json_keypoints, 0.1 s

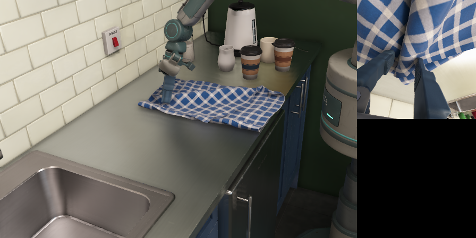R 697 -153 936, 24 16 -96, -6 99 15, 50. Camera 649 1140 1564, 1 -88 -48, -100 2 -5
{"arm": {"points": [669.0, -172.2, 1051.1, 699.5, -187.5, 930.8, 695.3, -118.2, 941.5]}}

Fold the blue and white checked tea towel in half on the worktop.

{"arm": {"points": [669.1, -175.9, 1050.6, 699.3, -183.8, 931.5, 695.9, -129.3, 939.8]}}
